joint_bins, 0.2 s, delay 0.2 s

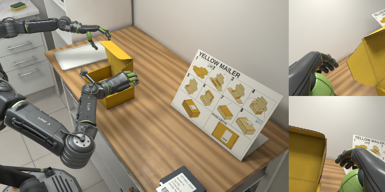R joints 51 56 -72 120 -12 -51 110, 552 -153 1010, 60 39 -70, 79 -21 57, 72, tips 15 3 124, 21 90 125, 4 91 125, -13 91 121, -27 92 108. L joints 55 55 -56 92 77 -25 11, 619 207 1023, 35 -46 -82, -83 25 -49, 72, tips 16 -4 124, 21 -90 125, 4 -90 125, -13 -90 122, -27 -92 108. Torso joints 460. Base. Camera 78 -1022 1761, 42 64 -65, 83 -55 0

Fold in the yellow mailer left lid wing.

119 123 127 125 116 127 132 192 128 128 128 128 128 128 128 128 128 128 128 128 128 128 128 109 110 158 115 173 128 56 190 128 128 128 128 128 128 128 128 128 128 128 128 128 128 128 128 128 128 128
